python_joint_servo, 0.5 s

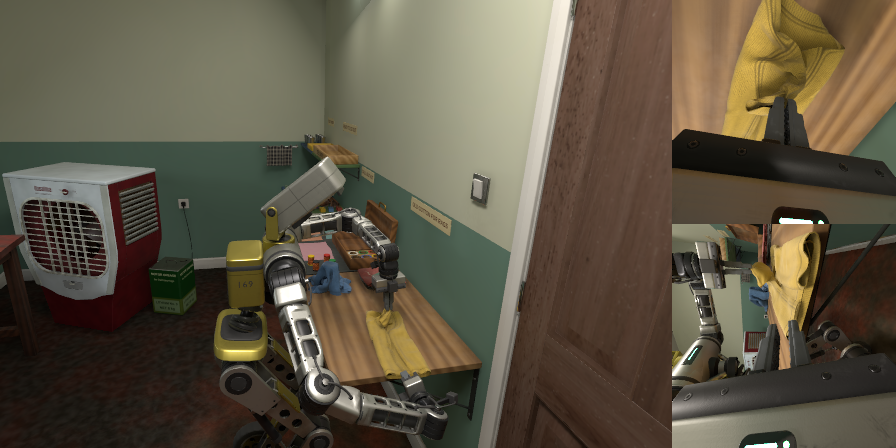R joints 12 60 -22 71 -36 90 -36, 381 -319 785, 5 98 -17, 33 -18 -93, 13. L joints 96 14 -98 94 -89 82 -4, 427 -4 842, 6 0 -100, 99 10 6, 3. Torso joints 303. Base. Camera -30 -1246 1570, 19 93 -31, 98 -19 3
right.servo_j([0.204, 1.048, -0.381, 1.244, -0.636, 1.576, -0.633])
right.gripper.move(0.013)
left.servo_j([1.669, 0.239, -1.709, 1.641, -1.546, 1.437, -0.076])
left.gripper.move(0.003)
torso.move(0.303)
base.move(0.000, 0.000, 0.000)

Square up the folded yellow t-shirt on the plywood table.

right.servo_j([0.204, 1.049, -0.381, 1.245, -0.636, 1.575, -0.633])
left.servo_j([1.748, 0.272, -1.626, 1.778, -1.429, 1.529, -0.033])
left.gripper.move(0.000)
